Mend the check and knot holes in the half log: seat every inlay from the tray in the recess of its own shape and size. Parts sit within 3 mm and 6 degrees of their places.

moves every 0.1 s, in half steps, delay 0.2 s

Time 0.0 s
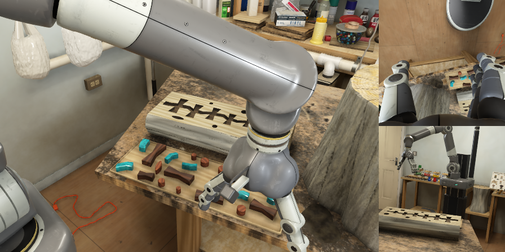C535 R530617340500600500428500570152t500408676i530590678m500590678r470590678e438513330

hold
R500496500
R500484500e500484500
R500470500e500468500
R500458500e500460500
R500448500e497458503
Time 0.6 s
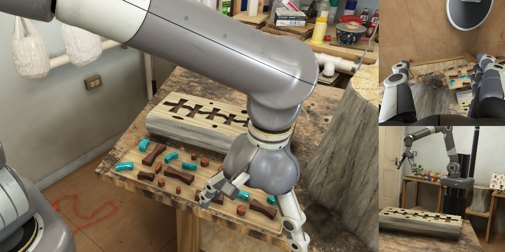C535 R530614340500600500428500570152t500408676i530590678m500590678r470590678e438512330

R500452500e497458501
R500458500e500458500
R500460500e500458500
R500458500e500458500
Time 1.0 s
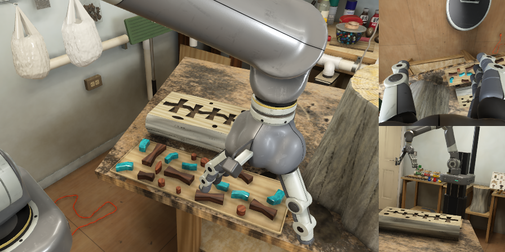C535 R530602340500600500429500570152t500408676i530590678m500590678r470590678e437500331

R498458499e500458500
R500458500e500458500
R500460500e501460498
R500464500e501460498
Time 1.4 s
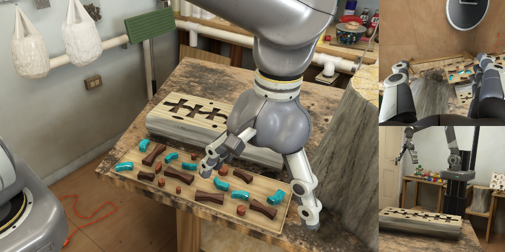C535 R530594340500600500429500570152t500408676i530590678m500590678r470590678e437493331

R500474500e505462498
Re505478498
hold
hold
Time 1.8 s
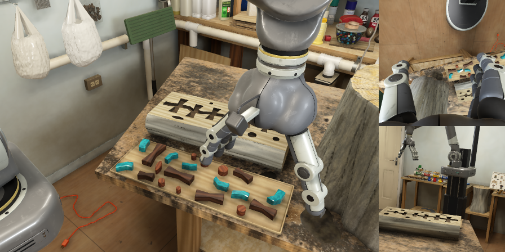C535 R530587340500600500428500570152t500408676i530590678m500590678r470590678e438484330

hold
hold
hold
Ri500505498r500505498
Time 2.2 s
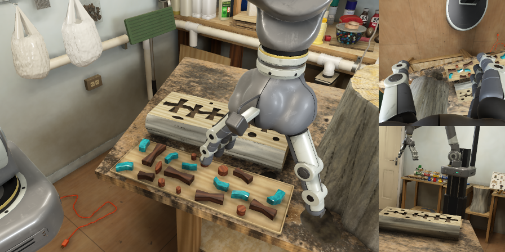C535 R530588340500600500429500570152t500408676i530590678m500590678r470590678e438484330

Ri500516492r500516492
Ri500522488r500522488
Ri500523486r500523486
Ri500516489r500516489
Ri500513490r500513490
Ri500509493r500509493
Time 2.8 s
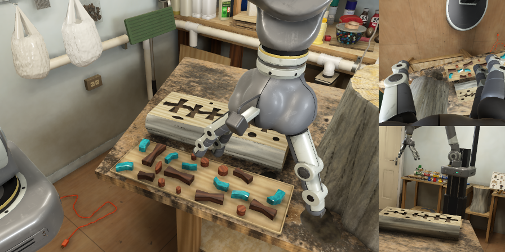C535 R530588340500600500429500570152t500407676i530613666m500590678r470613666e438484330

hold
R497500501t500504500i500503497m500497500r500503497
R491506511500502500500t500512500i500501499m500489500r500501499
R481514527500506500500m500488500
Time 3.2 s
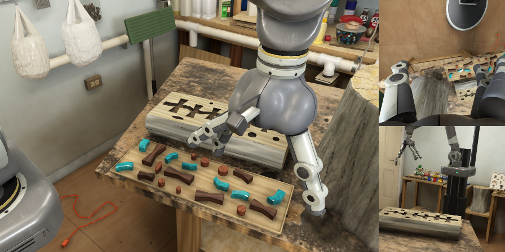C535 R530588340500600500429500570152t500407676i530624658m500590678r470624658e438484330

R464528552500512500500t500510499m500489499
R447540573500518500500t500508499m500490499
R437548586500520500500t500508500m500489500
R433550590500520500500t500507500m500488500
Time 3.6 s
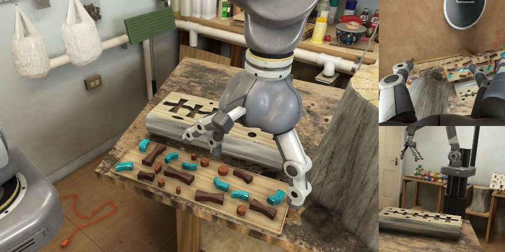C535 R526591346500600500432500574136t500419676i530625657m500578678r470625657e436483333

R435550591500522500500t500507500m500488500
R435550591500522500500t500507500m500488500
R433552590502522501500t500507500m500488500
R433552590502522501500t500508500m500488500
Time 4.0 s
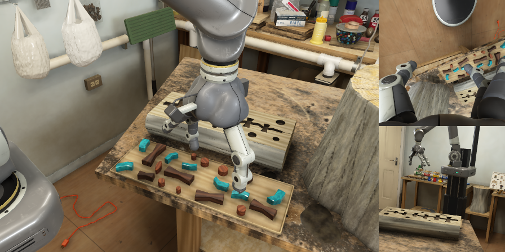C535 R510604368500600499447501585111t500428676i530625657m500562678r470625657e432482340

R435552591502522501500t500509500m500488500
R435552591503522499500t500509500m500488500
R435552591503522499500t500510500m500488500e541512516
R433552590502520501500t500510500m500488500
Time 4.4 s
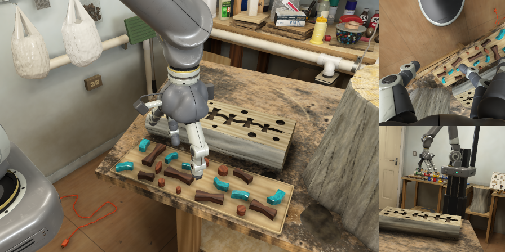C535 R495615389500600499462501593089t500436676i530625657m500548678r470625657e436483344

R435552591502520501500t500510500m500488500
R436552594502522501500t500509500m500488500
R435550589503522499500t500511500m500495500
R438546584503520499500t500512500m500495500
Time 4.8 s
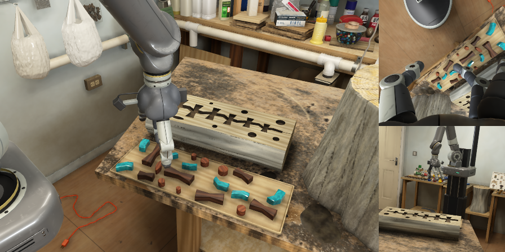C535 R480627409500600499478501598065t500447676i530625657m500535678r470625657e448487352

R448540571502518501500t500512500m500496500
R458532558502514501500t500512500
R471522540503510499500t500513499m500498500
R482514525503506499500t500504499m500495499
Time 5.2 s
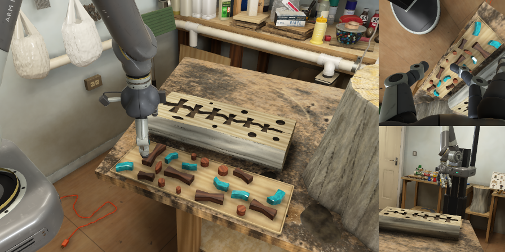C535 R467637426500600499493501600046t500459676i530625657m500528678r470625657e453493366

R491506511t500511497i500495504m500482494r500495504
Rt500505500i500500501m500501500r500501500
R503498499500500500500t500509498i500497503m500492497r500497502
R500498500t500501501i500503498m500510503r500502498
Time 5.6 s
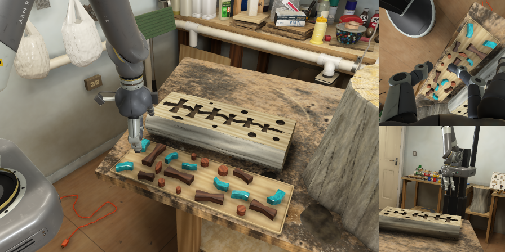C535 R464640431500600500496500600026t500469675i530623658m500518675r470623658e454494369

hold
B507500496
B519500487
B533499477
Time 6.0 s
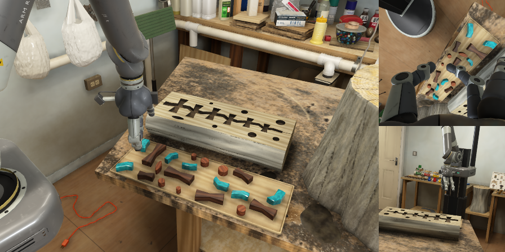C535 R464640431500600500497500600028t500472675i530625657m500523677r470623658e453494369

R509504504r500501500 B544499469
B553498465
B558498461
B560498461
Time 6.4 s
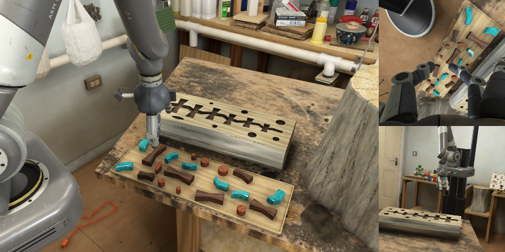C535 R483640437500600500504500600032t500471676i530625657m500526678r470625656e471494378

B557498463
B550498466
B540499473
B529499482
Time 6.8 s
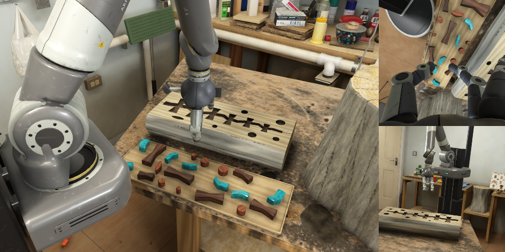C535 R515640444500600500516500599032t500471676i530625657m500526678r470625657e495494386

R494498499 B515500490
hold
hold
hold
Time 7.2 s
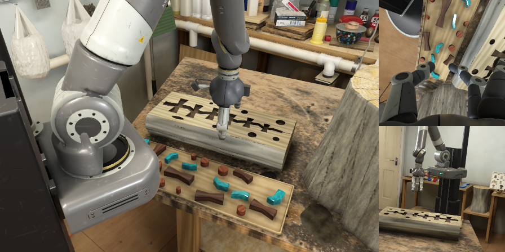C535 R528640446500600500521500598032t500471676i530625657m500526678r470625657e503494388

hold
hold
hold
hold
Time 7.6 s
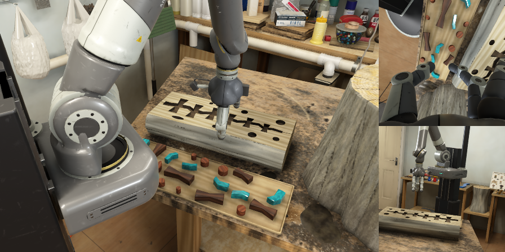C535 R527640445500600500521500598032t500471676i530625657m500526678r470625657e502494388

R498504495
R495516487
R489548475503500499500
R483584464504500500500
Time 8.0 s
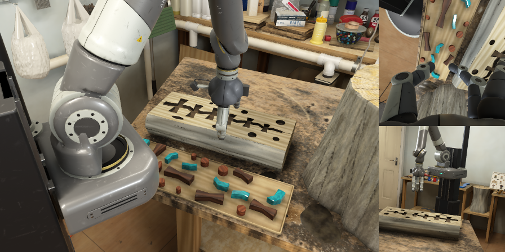C535 R527640445500600500521500598032t500471676i530625657m500526678r470625657e502494388

R480606458504500500500
R480610456505500498500
R481596460
R482580468503500499500
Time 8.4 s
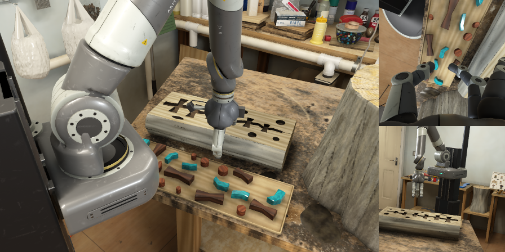C535 R524657438500600502521498598032t500471676i530625657m500526678r470625657e509500394

R486572472503500499500
R488568473
R490560478502498496500
R493542486
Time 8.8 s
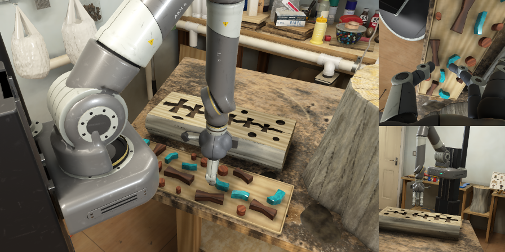C535 R520678429500600505521495598032t500471676i530625657m500526678r470625657e512513416

R498524495501500498500e487526543
R502512496e494512519
Re497504507
hold
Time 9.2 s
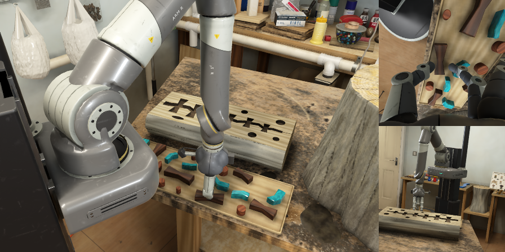C535 R519686427501600506521494598032t500471676i530625657m500526678r470625657e509519426

hold
hold
hold
hold
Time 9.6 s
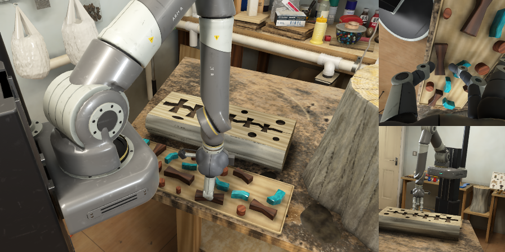C535 R519687427501600506521494598032t500471676i530625657m500526678r470625657e509519427

R500484509
R505466522
R513454550
R520446573497500501500
R525436590e528474423
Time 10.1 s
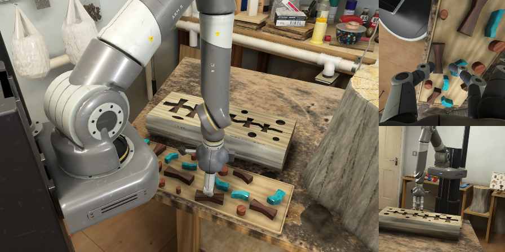C535 R519683429502600506521494598032t500471676i530625657m500526678r470625657e509515423

R526430602497500501500
R524428607
R524428607497500501500
R526428606
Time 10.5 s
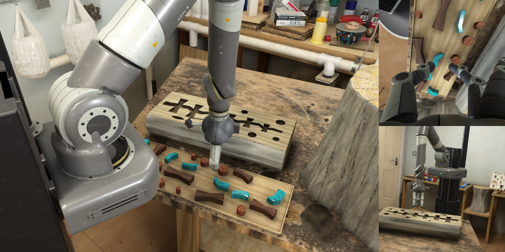C535 R525667451502600504521496598032t500471676i530625657m500526678r470625657e513509407

R526430606499500502500
R524432603497500501500
R523434598497500501500
R520442586
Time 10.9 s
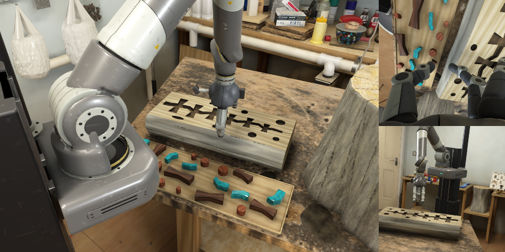C535 R531651475501600502521498598032t500471676i530625657m500526678r470625657e512510410

R517454569500500500500
R513476548
R509496528500500500500
R503506512
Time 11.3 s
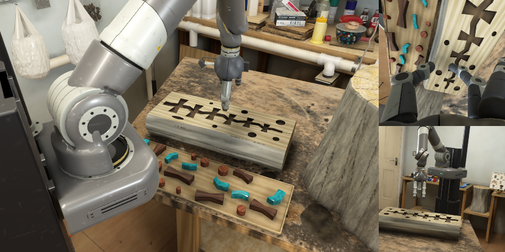C535 R535639492500600500520500598032t500471676i530625657m500526678r470625657e512513416

R501504503
hold
hold
hold
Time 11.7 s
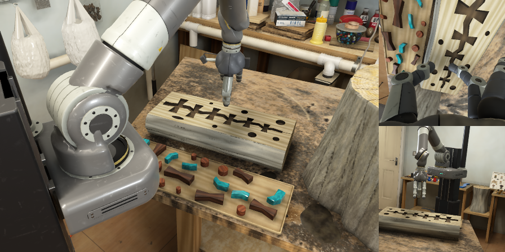C535 R535640495500600500520500598032t500471676i530625657m500526678r470625657e512514417

hold
R497502497
R495506496497500501500e491498511
R494510495497500503500e479498521
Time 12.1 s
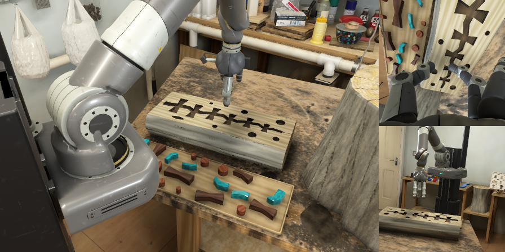C535 R535640495500600500520500598032t500471676i530625657m500526678r470625657e512514417

R494512495497498503500e473496525
R494510493e469494525
R496504494497500501500e463492527
Re461492528
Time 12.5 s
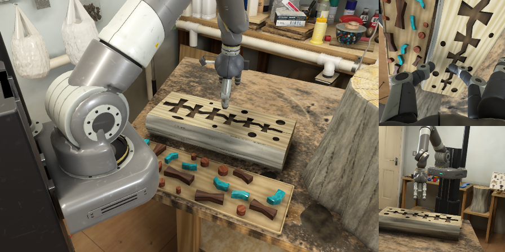C535 R534643493498600498520502598032t500471676i530625657m500526678r470625657e507513422

R503496503501500498500e461492524
R505494504e462492520
R505490504503500499500e466494517
R506488507503500497500e470492513
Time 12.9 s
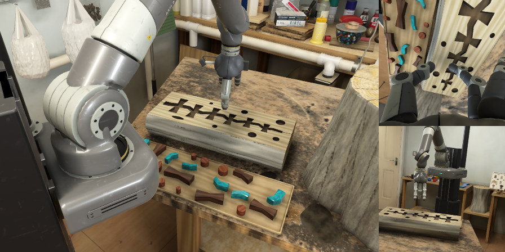C535 R534642493499600498520503598032t500471676i530625657m500526678r470625657e498511427

R506490507503500497500e476494509
R505494504e484496506
hold
hold
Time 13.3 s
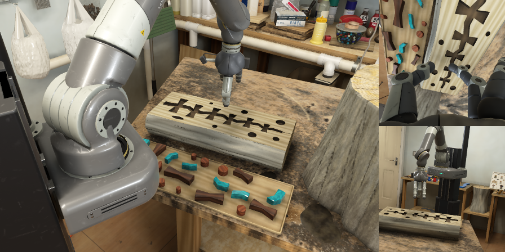C535 R535640495500600500520500598032t500471676i530625657m500526678r470625657e493510429

hold
R498492490
R494488475
R487498446503502499500
R478514418
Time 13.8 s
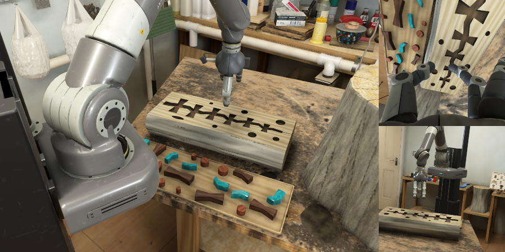C535 R535639494500600500520500598032t500471676i530625657m500526678r470625657e492508427

R474522398502500501500
R473524391502500501500
R472526388503500499500
R470526387
